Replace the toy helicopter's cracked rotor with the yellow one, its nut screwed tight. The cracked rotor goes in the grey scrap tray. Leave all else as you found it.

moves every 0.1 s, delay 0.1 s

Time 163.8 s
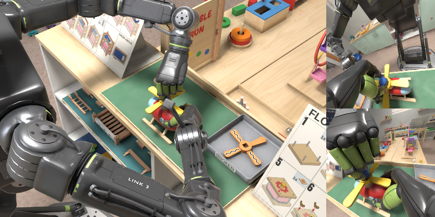C547 R507729455448568552570500571044t516517625i522577625m505576626r488571621l472588610e515672341 L502708462500600499538501593012t516472625i516436625m506455562r490458556l478458551e446661511

hold
L498498500t501486496i501513496r500499500
L497497501501496500500t500496499i500504499r500499500
L498497501502478500500t500501500i500499500r500501500
L499498501501457500500t501503500i501497500r500501500
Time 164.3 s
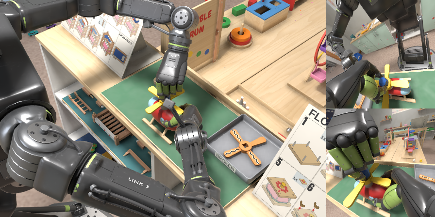C547 R507729455448567552570500571044t516518625i522577625m505576626r488571621l472588610e515672341 L502708462500600500526500597014t515474625i516435626m506455562r490457556l478458551e444661513

L498499501500447500500t501503500i500495500e465496532
L498500501500446500500i500496500
L499500501500451500500
L499500501499456500500m500501505r500501504l500501501
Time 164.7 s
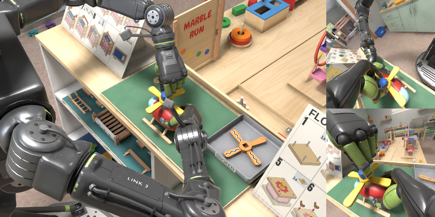C547 R507729455448568552570500571044t516518625i522577625m505576626r488572621l472588610e515672341 L502708462500600501453499588019t516477625i516430626m506455562r490458556l478458551e431658524

L499500500499459499500t499500500m500501506l501502505
L499500500500461499500i499500500m500500506r500501507l500502504e491502505
L499500500500462500500m500500506l501502506e497513500
L499499500500459501500m500500505r500500504
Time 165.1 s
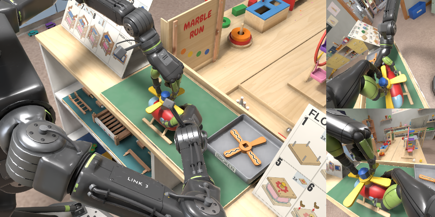C547 R507729455448568552570500571044t516517625i522577625m505576626r488572621l472588610e515672342 L502708462500600500409500541019t515477625i515430626m506456570r490460563l478461556e427658527

L499499500500456500500m500501504l501501504
L500499500500453500500m500500502r500500502
L500500500500449500500m500500502r500500502
L499500500501447501500
